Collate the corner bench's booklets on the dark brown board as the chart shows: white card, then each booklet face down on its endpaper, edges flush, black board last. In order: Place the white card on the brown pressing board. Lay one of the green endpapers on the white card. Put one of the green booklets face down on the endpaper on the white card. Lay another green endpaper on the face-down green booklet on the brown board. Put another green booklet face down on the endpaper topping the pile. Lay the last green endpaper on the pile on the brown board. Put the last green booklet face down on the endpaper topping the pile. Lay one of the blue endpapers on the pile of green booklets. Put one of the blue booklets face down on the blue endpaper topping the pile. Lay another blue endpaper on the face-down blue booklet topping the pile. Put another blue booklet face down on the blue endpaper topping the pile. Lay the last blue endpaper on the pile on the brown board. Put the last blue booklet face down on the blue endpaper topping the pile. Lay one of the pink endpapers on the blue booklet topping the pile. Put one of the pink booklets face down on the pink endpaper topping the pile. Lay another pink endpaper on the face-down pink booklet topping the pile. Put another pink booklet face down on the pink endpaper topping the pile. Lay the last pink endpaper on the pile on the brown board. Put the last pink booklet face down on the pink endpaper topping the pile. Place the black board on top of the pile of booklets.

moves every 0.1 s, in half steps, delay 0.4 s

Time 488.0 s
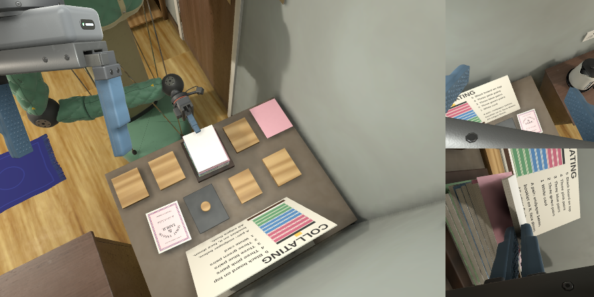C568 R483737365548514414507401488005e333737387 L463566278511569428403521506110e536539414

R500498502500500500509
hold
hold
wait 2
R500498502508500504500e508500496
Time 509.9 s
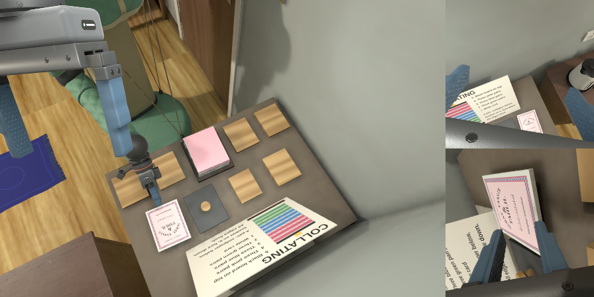C568 R450748300534556424477583551034e346739434 L463566277511569428402521506110e536539414

R504508496e507502484
R505500490
R507498486
R505498490
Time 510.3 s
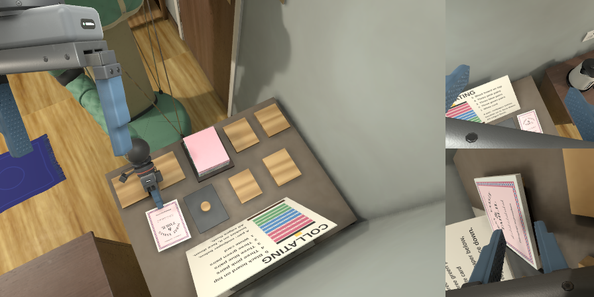C568 R450754299534555424478584550034e346739434 L463566278511569428403521506110e536539414

hold
hold
R500478500490500495500
R500460498479500491500
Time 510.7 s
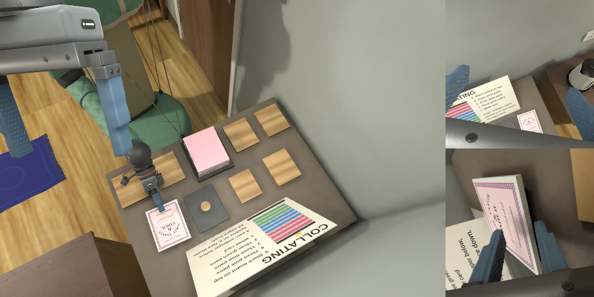C568 R452755296534555424478584550034e347739431 L463566277511569428403521506110e536539414

R500456500475500489500e503498516
R500462500477500491466e492500502
R500476500486500495500e492502493
R500488500
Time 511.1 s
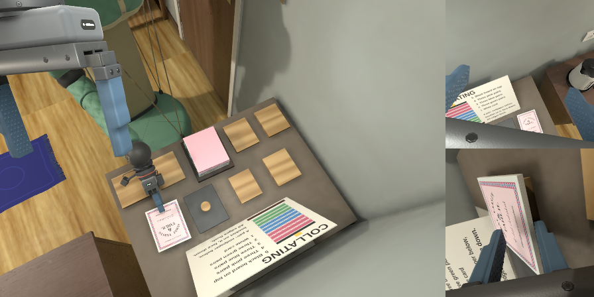C568 R452752296535551421480586546034e347739432 L463566277511569428403521506110e536539414

hold
hold
hold
R500494504500500500500
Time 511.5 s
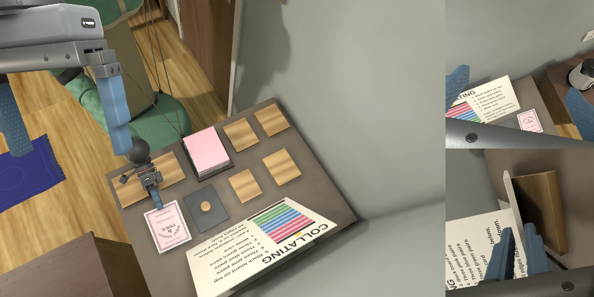C568 R452746295537539416484592535006e345739434 L463566278511569428403521506110e536539414

R502472506494498504500
R505448512487494509500e495502486
R509426517479490517500e487502479
R513418523474488526500e480502471
R518422535470484538500e474502462
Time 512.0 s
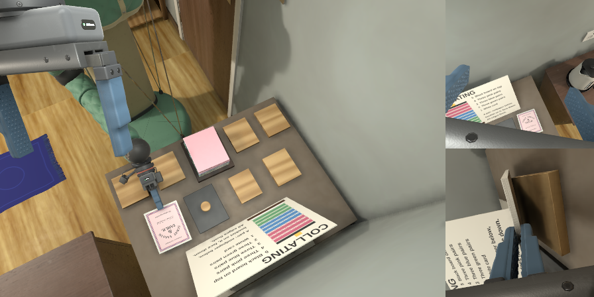C568 R452746295537538415484593534005e345739434 L463566278511569428403521506110e536539414

R525434549469482550500e467504452
R530444564468478566500e460502438
R535448578463474578500e459502426
R540452590459470589500e463500420
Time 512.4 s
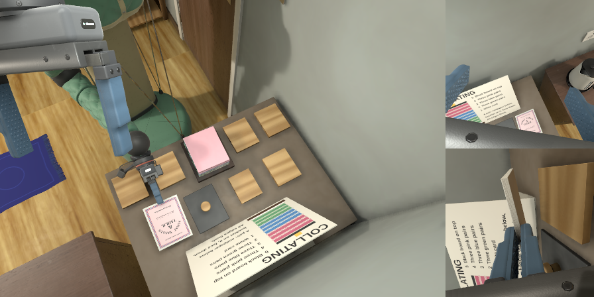C568 R454733298538531413471593521005e342739432 L463566278511569428403521506110e536539414

R542460594458468593500e477500419
R542468592456468595500e487498419
R537482586457470589500e497498426
R537492582457472587500e506498432
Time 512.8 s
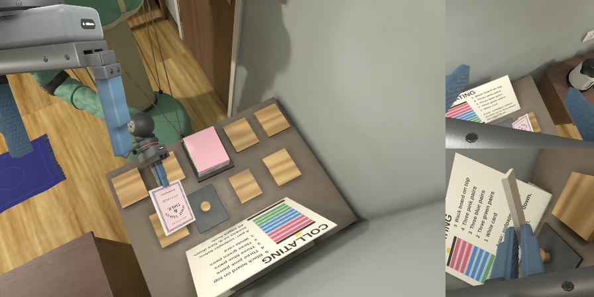C568 R460721311539528412431572492005e333739422 L463566278511569428403521506110e536539414

R537504580459472587500e514498437
R537514578457474589500e520498441
R537518580456472593500e527498444
R535522578456472593500e529498450
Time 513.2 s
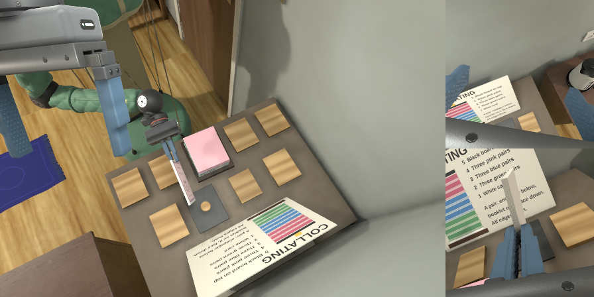C568 R469714332540526412409499458005e328738404 L463566277511569428403521506110e536539414

R532524572457474587500e533498458
R532522568459476581500e536500464
R528522560464480572500e536500472
R521518551472484560500
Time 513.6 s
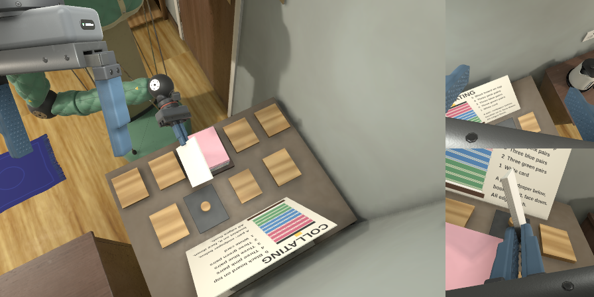C568 R475717346541524412435440453005e331738395 L463566277511569428403521506110e536539414

R516512537479488543500
R509506521489492523500
hold
hold
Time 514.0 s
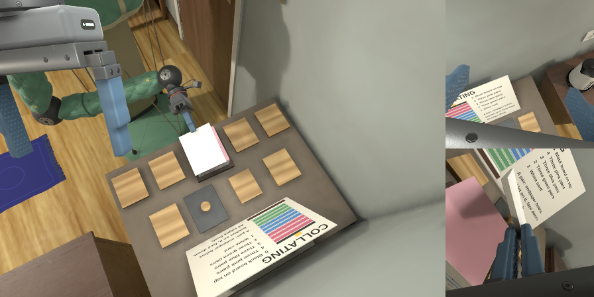C568 R482723361542523412494404473005e338738388 L463566278511569428403521506110e536539414

hold
R498496502498500500500
R498500502
R498514504494498498500
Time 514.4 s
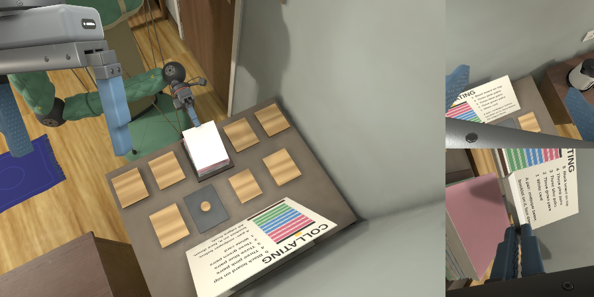C568 R483724365542523412510403480005e339738388 L463566278511569428403521506110e536539414

R496528506490494495500
R495538508490492495500
R496538506492494495500
R498532506494496496500e495496486
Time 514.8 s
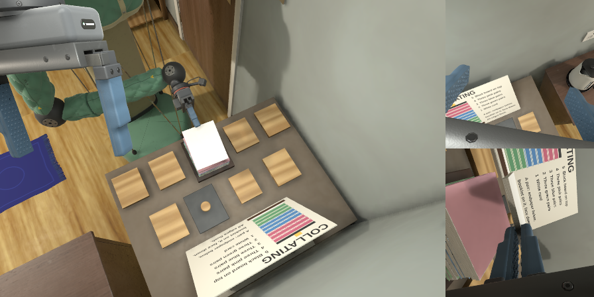C568 R483726365543521412510402481005e339738387 L463566278511569428403521506110e536539414

R498524504e501498488
R500512502
R500504502
hold
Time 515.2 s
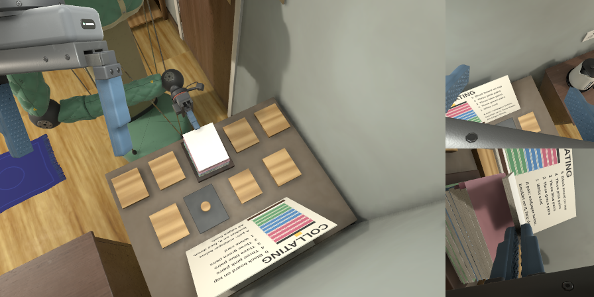C568 R483733366547514413507401487005e335737385 L463566278511569428403521506110e536539414

hold
hold
R498498502500500500514
R500498502500500500509
R500498502
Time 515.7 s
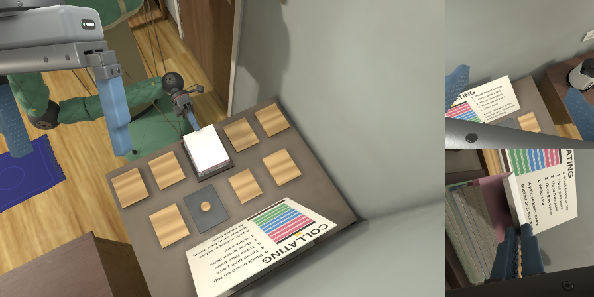C568 R483735366547513413506401488005e334737384 L463566278511569428403521506110e536539414

hold
hold
hold
R498498502506500504500
R498502502521500511500
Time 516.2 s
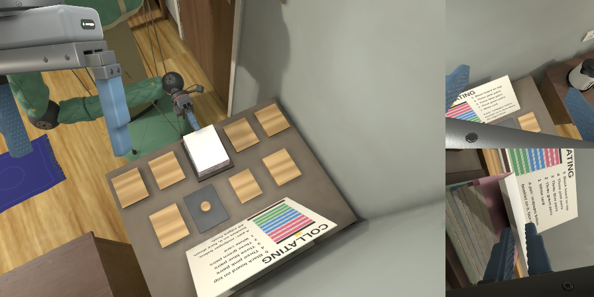C568 R483735366547514413506401488014e334737384 L463566278511569428403521506110e536539414

R498502504535500518500
R498504506544500523500
R497502510542500523500e529506522
R493498518531500516500e523504517
R491486521519500511500
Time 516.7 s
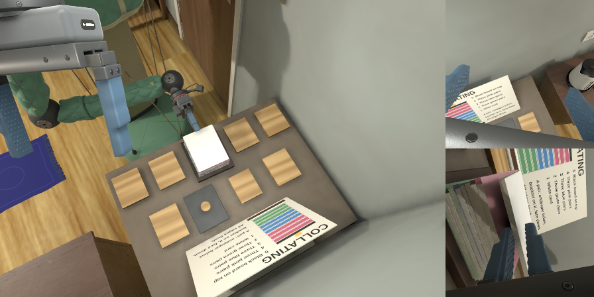C568 R482736366546529416513404475014e335737387 L463566277511569428403521506110e536539414

R493466512517500509500
R496448504517500509500
R498438502517500509500
R500446502512502507500
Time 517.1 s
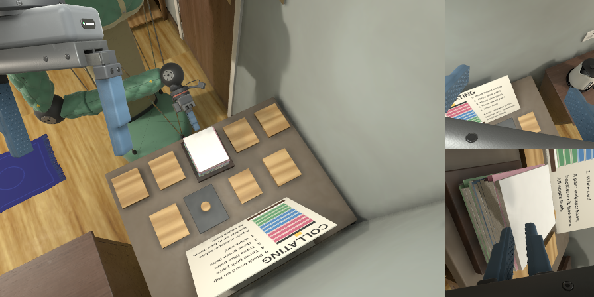C568 R481736369541553425525415454014e338738392 L463566278511569428402521506110e536539414

R500470502506502504500
hold
R498498500500500500500
hold
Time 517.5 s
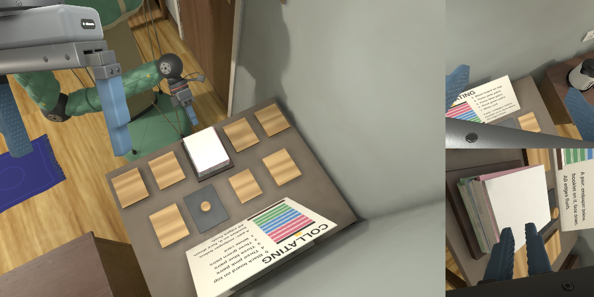C568 R481726369537563432530422445014e343739394 L463566278511569428403521506110e536539414

hold
hold
hold
hold
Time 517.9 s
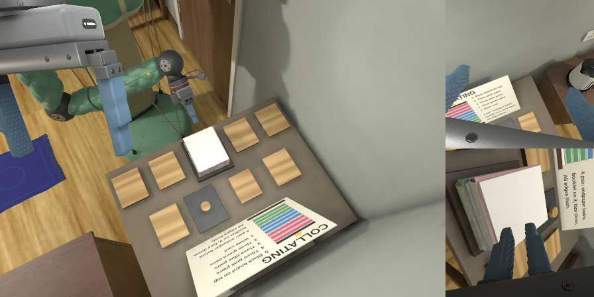C568 R481724369536564432531423444014e346739394 L463566278511569428403521506110e536539414

R500498502
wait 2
R500498470513510489540
R500496436529524476540
R500494408540534469540
R504492396546540467528
R503494390548546467500
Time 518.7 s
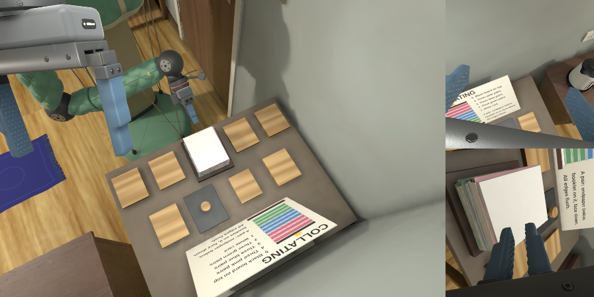C568 R481724369537564433530424443014e346739395 L463566278511569428402521506110e536539414

R503498388548548469500
R503514388547550475500
R503534382547556477500
R503560384545558481500
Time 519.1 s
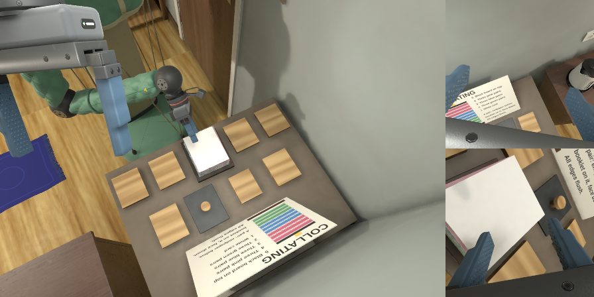C568 R482724348536575445496442419063e354740402 L463566278511569428403521506110e536539414

R501576388543556485500
R502574404535550490500e566486464
R502558428526540494500e533490444
R498532460512522497500e515494457
